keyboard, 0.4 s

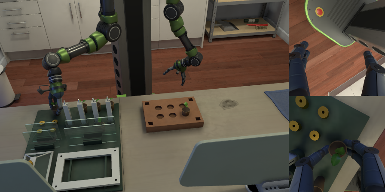R -455 848 959, -20 97 -15, -60 0 80, 29, tips 0 -23 145, 12 23 146, -12 23 146. L 179 1078 1525, -31 94 14, -86 -34 38, 126, tips 0 75 145, 12 -74 147, -12 -74 147. Base. Camera 1640, -2 63 78, 100 3 0

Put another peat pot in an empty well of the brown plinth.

R> r70 x15
